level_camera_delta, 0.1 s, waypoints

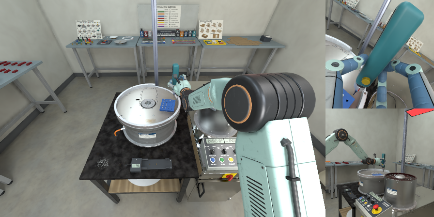R 87 400 687, -19 11 98, 98 -1 19, 23, tips 0 -33 146, 8 11 141, -8 11 142. Base. Head -1 43. Camera 737, 0 68 74, 100 0 0

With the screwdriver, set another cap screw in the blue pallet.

R515480498500499500486t500539478i502476493m498475493 B500500500 E496497
